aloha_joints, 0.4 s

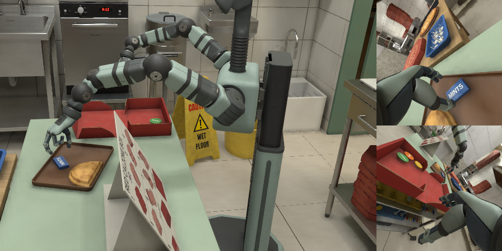R joints 128 23 2 67 -58 -50 -49, 569 -185 956, 4 20 -98, 15 97 21, 81, tips 12 -11 103, 18 89 104, 3 89 105, -11 90 102. L joints 129 18 15 66 51 -19 -1, 626 406 930, -6 6 -100, -67 -74 0, 55, tips 13 -5 105, 20 -73 105, 5 -73 105, -8 -34 56. Torso joints 623. Base. Camera 42 1640 1674, 11 -89 -44, -99 -14 5
[2.256, 0.314, 0.262, 1.157, 0.898, -0.333, -0.023, 0.69, 0.013, -0.005, 0.105, 0.020, -0.073, 0.105, 0.005, -0.073, 0.105, -0.008, -0.034, 0.056, 2.234, 0.405, 0.034, 1.167, -1.016, -0.880, -0.858, 1.00, 0.012, -0.011, 0.103, 0.018, 0.089, 0.104, 0.003, 0.089, 0.105, -0.011, 0.090, 0.102, 0.623, 0.000, 0.000, 0.000]

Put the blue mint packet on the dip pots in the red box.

[2.305, 0.460, 0.279, 1.314, 0.722, -0.188, -0.094, 0.60, 0.013, -0.010, 0.105, 0.020, -0.070, 0.105, 0.005, -0.070, 0.105, -0.008, -0.034, 0.054, 2.230, 0.406, 0.037, 1.163, -1.016, -0.882, -0.856, 1.00, 0.013, -0.010, 0.103, 0.018, 0.089, 0.104, 0.003, 0.089, 0.105, -0.011, 0.089, 0.102, 0.623, 0.000, 0.000, 0.000]
